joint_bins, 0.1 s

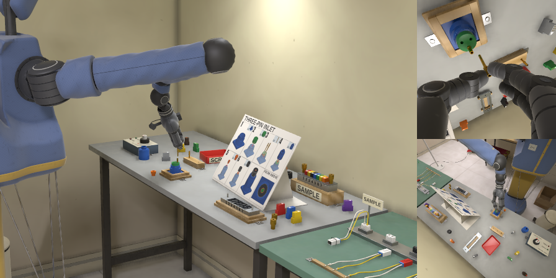R joints 106 45 -114 131 -59 -28 111, 706 -143 137, 50 16 -85, 40 82 40, 6, tips 0 -8 176, 15 10 175, -15 30 178. Torso joints 649. Camera -1013 -2245 859, 65 72 -25, 75 -66 1

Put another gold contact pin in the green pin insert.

127 129 127 130 129 125 128 0 128 128 128 128 128 128 128 128 128 128
